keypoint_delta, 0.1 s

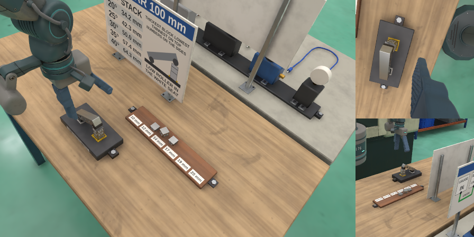R -191 534 420, 5 100 -3, -70 1 -71, 90. Camera 742, 10 78 62, 99 -12 0

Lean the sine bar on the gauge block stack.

R507493484489501508489499508
